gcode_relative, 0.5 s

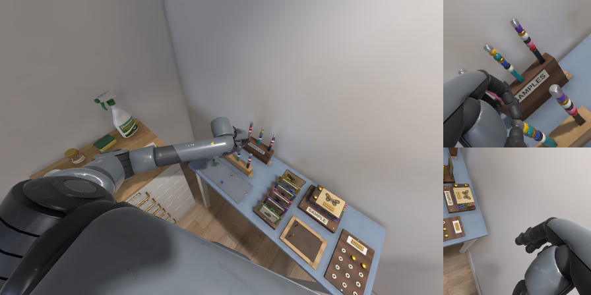R 253 -682 1361, -25 -12 -96, 93 24 -28, 96, tips 17 -13 122, 29 106 123, 6 107 125, -18 107 121. L 573 115 957, 1 1 -100, -89 45 0, 1, tips 17 -34 107, 25 -57 109, 6 -44 65, -13 -41 58. Base. Head 22 53. Camera 118 27 1558, 56 23 -80, 37 -93 0

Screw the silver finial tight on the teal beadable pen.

T2 G91 G1 X0.6 Y-1.8 Z0.5 A-0.2 B0.0 C-11.9 S0.0
T2 M100 (thumb) 0.7 -1.9 0.0
T2 M100 (index) 0.0 1.3 -0.2
T2 M100 (middle) 0.0 -1.0 -0.9
T2 M100 (ring) -0.1 -1.0 -0.9
